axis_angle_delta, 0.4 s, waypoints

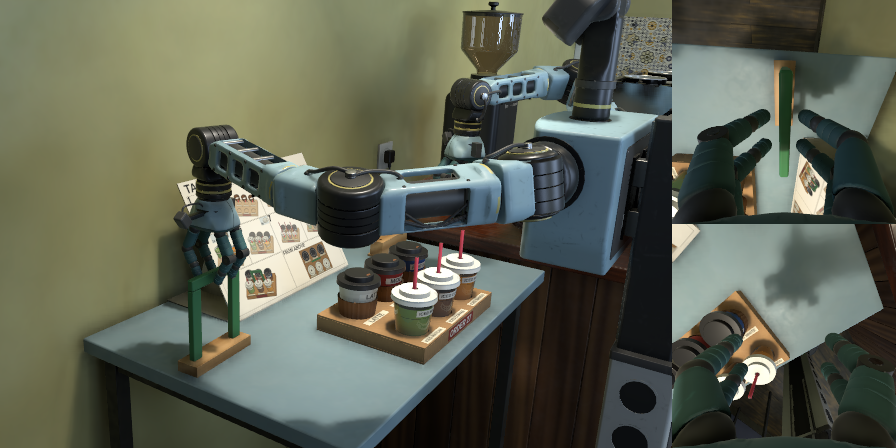R 354 -199 222, 0 2 -100, -57 -82 -1, 86, tips 18 -51 131, 19 51 131, -19 51 131, -19 -51 131. L 555 390 167, 0 0 -100, 100 5 0, 28, tips 19 22 131, 19 -22 131, -19 -22 131, -19 22 131. Base. Camera -223 1230 612, 51 -81 -30, -84 -54 4

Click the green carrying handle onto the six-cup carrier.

right position: 2.1 -7.1 0.2; rotation: -0.97 -0.23 0.02 1.1; thumb: 0.0 0.0 0.0; index: 0.0 0.0 0.0; middle: 0.0 0.0 0.0; ring: 0.0 0.0 0.0
left position: 0.0 0.0 0.0; gripper: 2.8; thumb: 0.0 0.0 -0.1; index: 0.0 0.0 0.0; middle: 0.0 0.0 0.0; ring: 0.0 0.0 0.0
base: 0.0 0.0 0.0
